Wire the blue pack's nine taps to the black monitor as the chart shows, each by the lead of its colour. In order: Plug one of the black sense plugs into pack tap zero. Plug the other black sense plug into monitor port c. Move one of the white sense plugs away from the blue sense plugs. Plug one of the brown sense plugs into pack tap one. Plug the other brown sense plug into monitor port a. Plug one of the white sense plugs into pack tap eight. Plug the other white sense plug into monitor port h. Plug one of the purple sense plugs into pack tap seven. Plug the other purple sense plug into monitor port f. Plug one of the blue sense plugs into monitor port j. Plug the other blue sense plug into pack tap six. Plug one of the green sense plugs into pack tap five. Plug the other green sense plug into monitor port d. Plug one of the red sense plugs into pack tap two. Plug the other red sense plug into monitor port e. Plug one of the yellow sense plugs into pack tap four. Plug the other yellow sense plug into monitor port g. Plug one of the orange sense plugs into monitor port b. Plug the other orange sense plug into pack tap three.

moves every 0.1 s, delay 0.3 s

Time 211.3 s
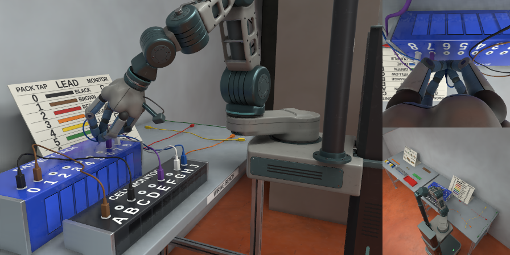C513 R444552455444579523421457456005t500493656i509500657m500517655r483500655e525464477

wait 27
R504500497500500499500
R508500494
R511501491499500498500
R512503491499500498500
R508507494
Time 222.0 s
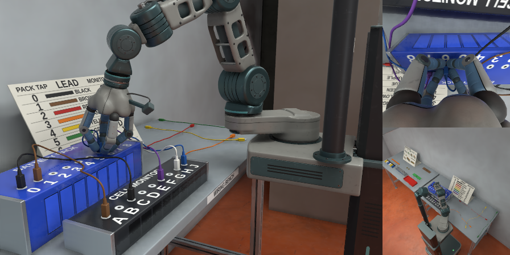C513 R444560455474596510410480461017t500485655i515500655m500521657r479500657e516467482

R503500500t500487504i513500504m500501500r498500500
R507495498t500486504i513500504
R513491496t500488503i512500503r498500500
R520484495t500494502i504500501m500501500
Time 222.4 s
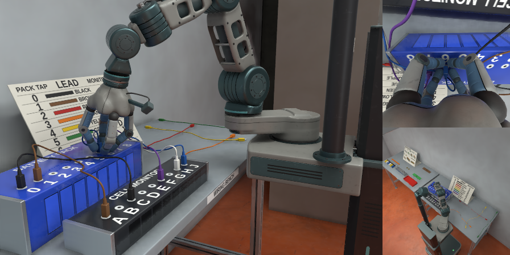C513 R444559455475596510410480461020t500482656i518500656m500522658r477500658e516467482

R524478495t500497499i504500499m500508500r493500500
R524470502500500499500t500492498i509500498m500516500r486500499
R521464511500500498500t500493498i508500498
R521461522500500496500i506500499
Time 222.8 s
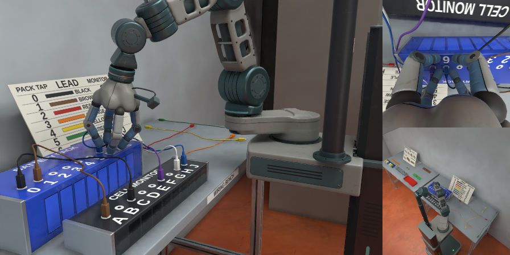C513 R449555453475596510410481461035t500469659i530500659m500523658r475500658e520465483

R522463530500501494500
R524469537500501493500
R526477542500501492500
R528485546500501491500
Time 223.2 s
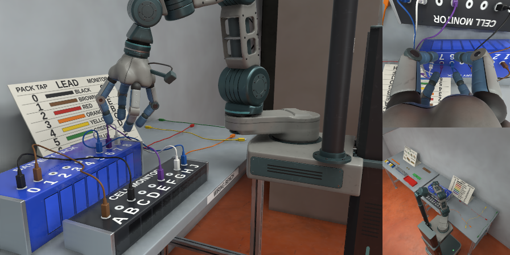C513 R459541457477597509410482461056t500462658i537500657m500537658r463500657e530462490

R529490548500502491500
R529493549500502491500
R530495549500501491500
R530498549499501492500
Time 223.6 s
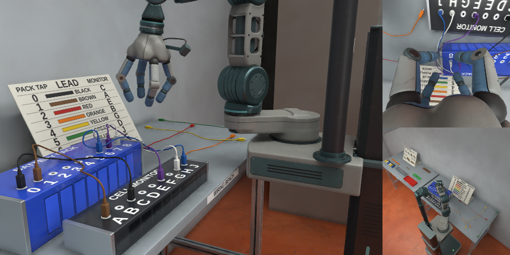C513 R470530474487599508408491462058t500461658i538500657m500539658r462500657e540461503

R530500550499502492500
R529501550498502492500
R528502550497501493500
R528503550497501493500
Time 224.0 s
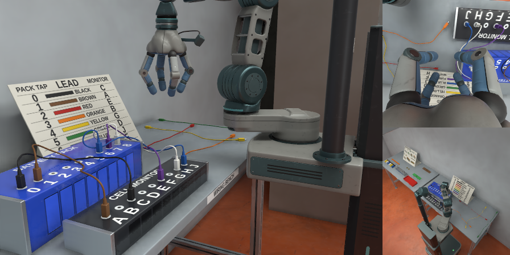C513 R483528494498600507407501463058t500461658i538500657m500539658r462500657e550463514

R527504551497502494500
R524504551497502495500
R524505551497502495500
R524505552498501495500
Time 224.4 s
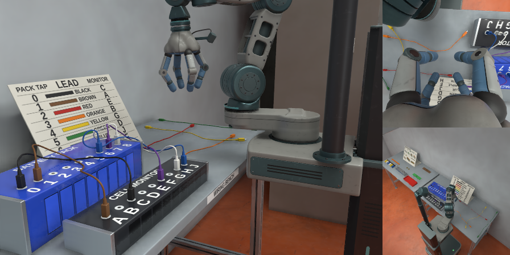C513 R496528515508600503407509464058t500461658i538500657m500539658r462500657e561465520

R524505552498501496500
R526506551498501496500
R528506548499501496500
R530506546499501496500
